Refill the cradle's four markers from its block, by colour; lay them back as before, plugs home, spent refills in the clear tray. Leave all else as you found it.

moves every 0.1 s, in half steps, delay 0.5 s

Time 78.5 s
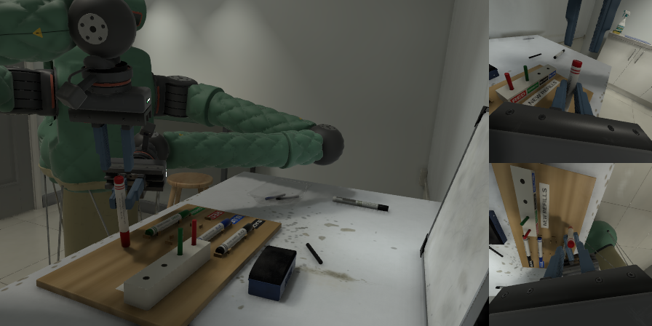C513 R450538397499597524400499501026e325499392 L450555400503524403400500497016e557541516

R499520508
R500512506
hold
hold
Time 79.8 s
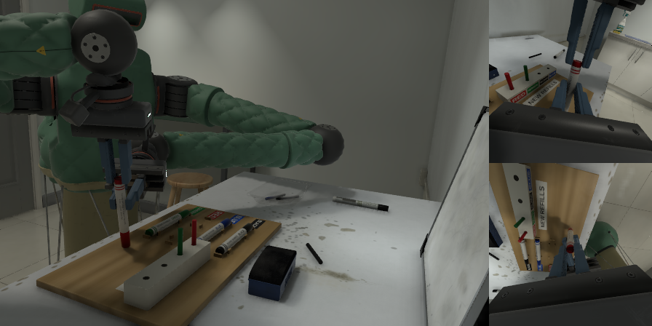C513 R450544399499597523400499501015e324502392 L450555400503525403400500497016e557541516

R501452489497500500500 L508488509504496504500
R501450480493504501500 L519474521511492509500
R506466465484512500500 L538470543524484521500
R512494450472520501500 L562476570540474534500
R512536450467520502500 L581486591553464544500
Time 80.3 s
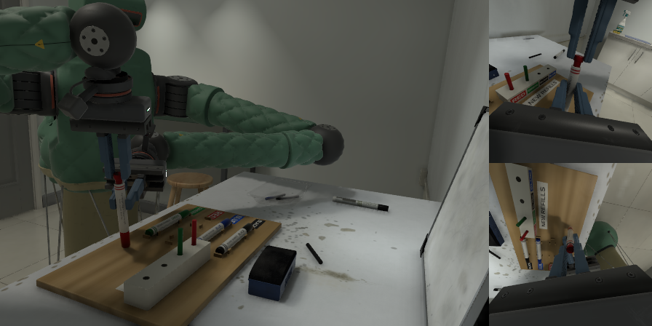C513 R450541398500597524400499501014e324500392 L450555400503524403400500497016e557541516

R509578465473516503500e514522495 L586494603559460549500
R507610481484510500500e512544492 L587500607561456550500
R502624490e506556492 L587502613559450549500
R499618499e509562492 L582504614555444544500e529480578
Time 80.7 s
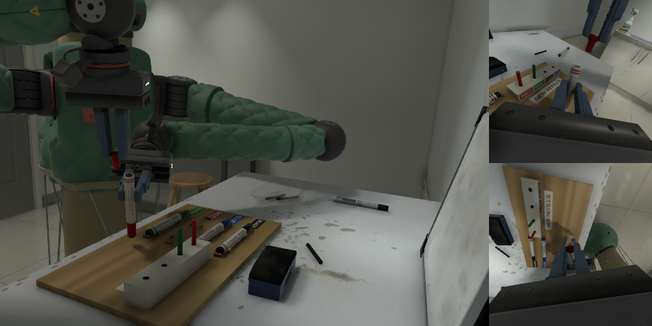C513 R450532393500598518400499504014e325494393 L454551404506533406401493491016e559537519

R497608503e505560493 L582502617554438540500e525480577
R497584503e509548495 L581502621552430534500e521484575
R497554500 L579504622551422527500e517492570
R499522501 L575504621551418521500e514492567
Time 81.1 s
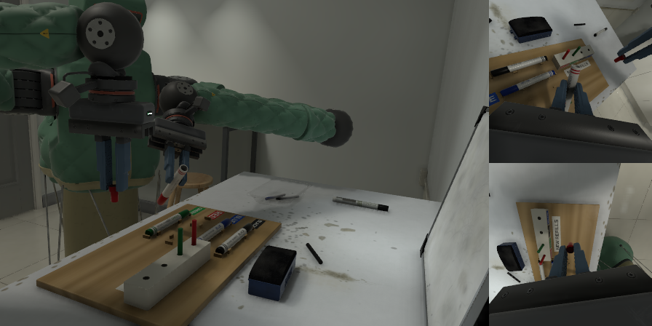C513 R452543385500600501401499516014e327497393 L469550422512565425412472462016e567530534

R499508501 L571506622551414521500e514496579
L565508619546418534500e513504611
R499500501 L560512607535430552500e508510648
L550518589519448569500e501516679
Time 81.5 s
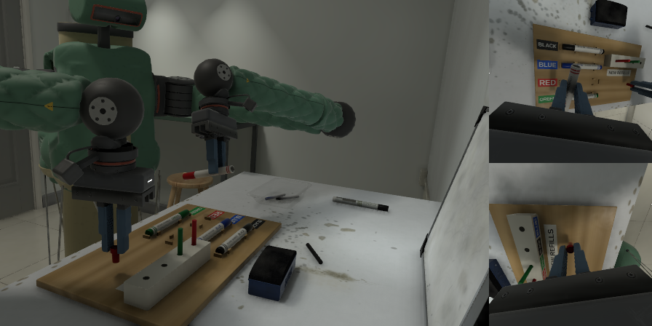C513 R453570385500600500401500516014e326507391 L489551449510594466453475416016e573525552

L539514565499464581500e488514682
L526510541482478583500e478506659
L518506524474488579500e476498623
R496500501500500500500 L513504515472494568500
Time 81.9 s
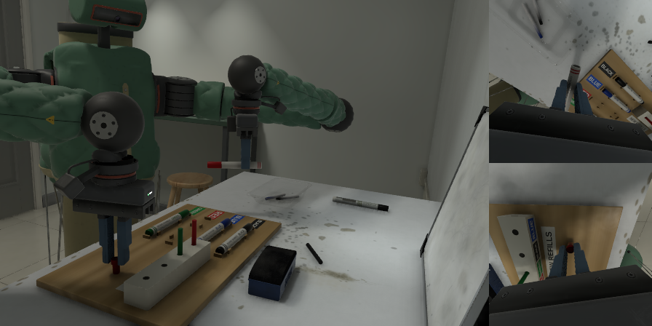C513 R453573385500600500401500516014e327508391 L502552471503600501505501400016e576524572

L509500508476496551500
L504498504484498530500
L500498500492500512500
L497498500
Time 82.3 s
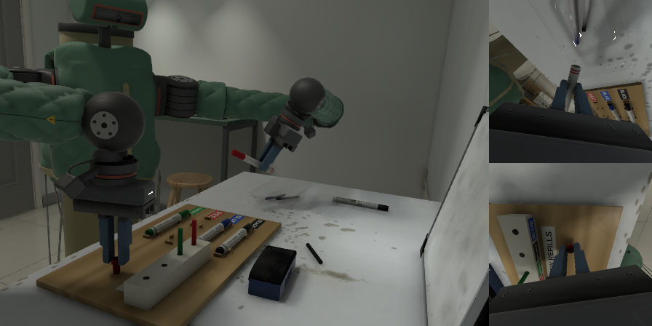C513 R453573385500600500401500517014e326509391 L513556488446584501531521407016e574525609

R497500500 L497496500500500500500
hold
hold
R497500500500500500512 L494496500509500484500
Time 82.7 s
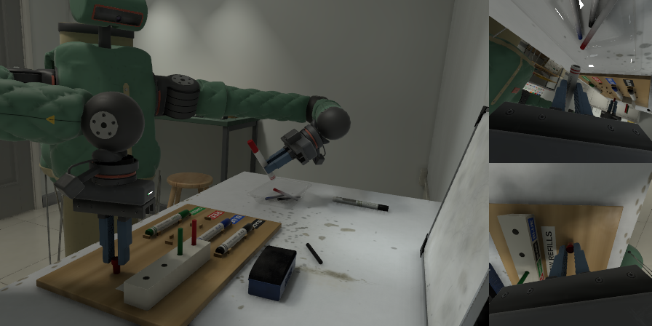C513 R453573385500600499401500516014e326509391 L515557491418556487527516405016e570524624

L490496495519502464500
L484494491525504443500
L480490483528506429500
L475486472525514416500e528508344
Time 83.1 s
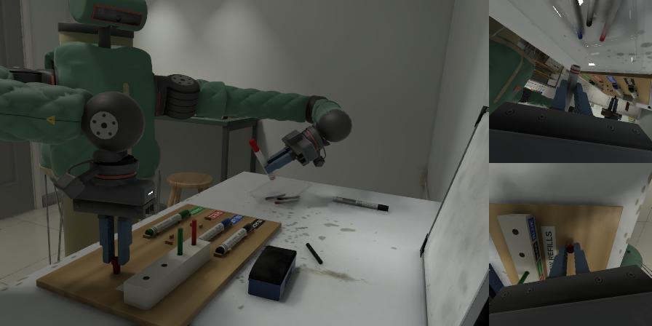C513 R453573385500600500401500516014e326509391 L515557491418555486526516405016e570524624

L469482456516524413500e521498307
L457480431498540419500e509492297
L443480406480558429500
L434482390463572450500
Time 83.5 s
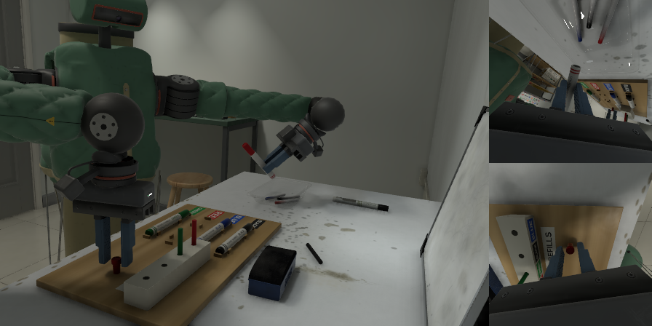C513 R453574385500600500401500517026e326509391 L514557489432573494529520406016e572525617

R498492504 L429484381454582469500
R498472504 L424488381450586477500e482514407
R500448503 L420490379449584478500e481516421
R501414501 L417492379448578471500
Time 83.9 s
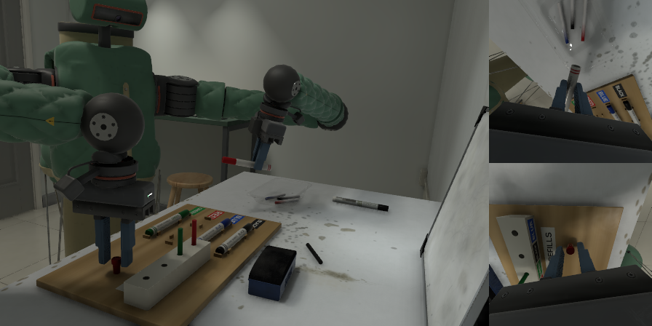C513 R453573385500600500401500516026e326509391 L508554480485598509524513404016e577525582

R507394505500498500500 L412492380445572466500
R537404518500490500500e548462503 L412494386446562460500
R572428533500484500500e581468503 L410494387443556454500
R601460544500478500500e610486504 L410498390439550450500
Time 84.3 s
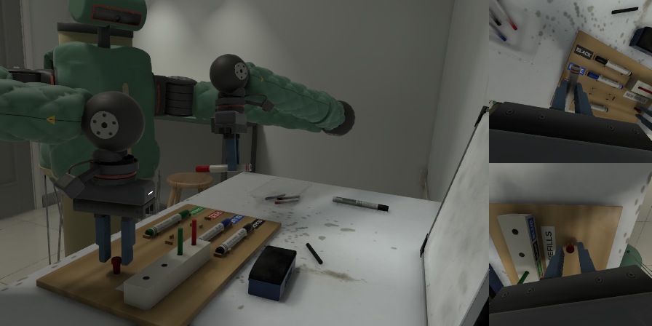C513 R453572385500600500401500516026e327508391 L494552456511597479469483407016e574525554

R609490548500476500500e617504506 L411500397438544448500
R595508544500480500500e606512508 L415508404441540451500
R566520532500486500500e576518507 L423516419449534457500
R533528516499492499500 L442524447466524471500
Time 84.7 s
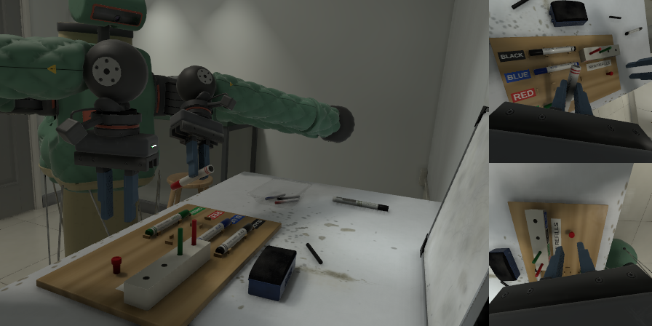C513 R456553386500600500401500514026e329500392 L476550430512579440423469445016e568529537

R509532508 L466526471483514483500
R496520501 L488518489493506493500
hold
hold
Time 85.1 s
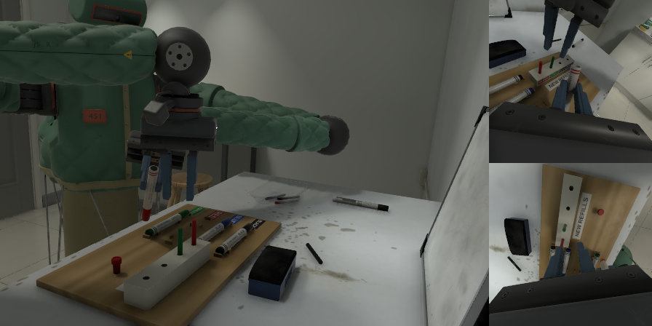C513 R477549395499600500400499498026e351497393 L458550408510541409402487484016e560536521

R499498501
hold
hold
hold
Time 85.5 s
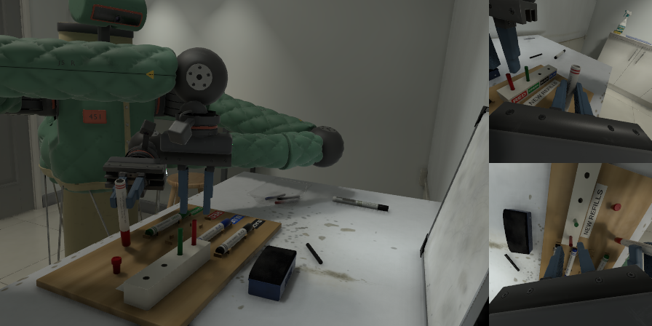C513 R482556397500600499400500494026e355500394 L450554400503524403400500497016e556542516

R497510500500500500490
R497522500501500499500
R496526501
R497522503
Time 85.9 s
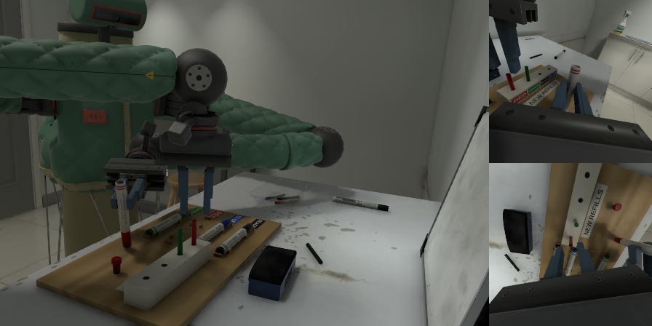C513 R482556397500600499400500494026e355500394 L450555400503524403400500497016e556543516

R499510501
R499502501
hold
hold
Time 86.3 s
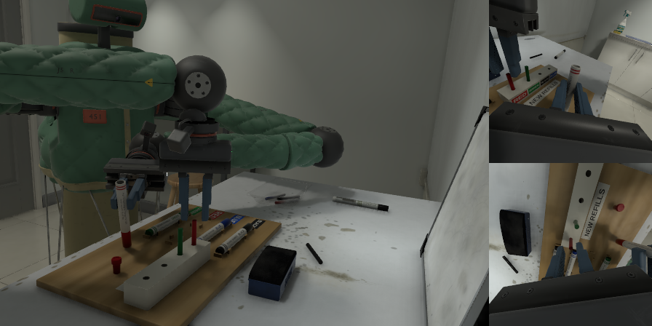C513 R482559397500600500400500495016e355502393 L450555400503524403400500497016e556543516

hold
hold
R499496501500500500497
R499496501500500500496
hold
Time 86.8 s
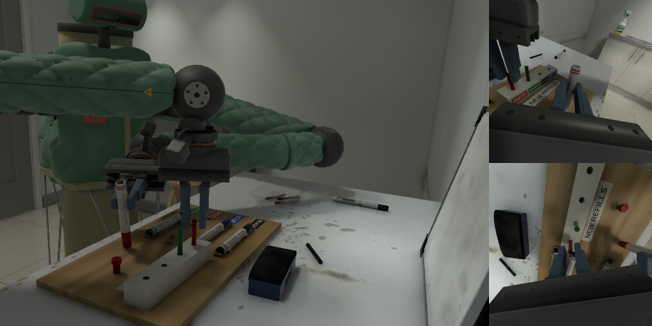C513 R482562397500600500400500495016e355504393 L450555400503524403400500497016e556543516

R499498501500500500497
hold
R497498503500500500497
R497496503
hold
R499484501
